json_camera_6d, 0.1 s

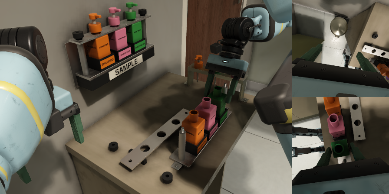R 221 -2 748, -25 96 14, -80 -28 53, 59. L -176 110 462, 6 84 54, 61 -46 65, 110. Base. Camera 1309, -6 -84 -54
{"right": {"position": [0.221, -0.002, 0.748], "rotation": [-0.547, -0.022, -0.837, -0.799, -0.284, 0.530], "gripper": 0.059}, "left": {"position": [-0.176, 0.110, 0.462], "rotation": [-0.793, -0.288, 0.537, 0.607, -0.456, 0.651], "gripper": 0.110}, "base": [0.000, 0.000, 0.000]}

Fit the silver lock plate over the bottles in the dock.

{"right": {"position": [0.227, -0.031, 0.743], "rotation": [-0.550, -0.019, -0.835, -0.796, -0.289, 0.532], "gripper": 0.059}, "left": {"position": [-0.176, 0.110, 0.462], "rotation": [-0.792, -0.289, 0.537, 0.607, -0.455, 0.651], "gripper": 0.110}, "base": [0.000, 0.000, 0.000]}
